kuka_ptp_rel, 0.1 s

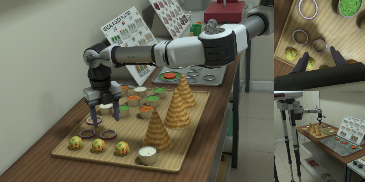R joints -71 87 95 80 92 84 36, 751 309 65, 1 1 -100, -71 -71 -1, 65. Torso joints 647. Base. Camera 267 1252 631, 33 -85 -41, -94 -32 -10

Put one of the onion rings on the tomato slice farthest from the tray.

PTP_REL {A1 0.12, A2 -0.62, A3 0.48, A4 -0.36, A5 0.45, A6 -0.58, A7 0.16}
GRIP(61.7)
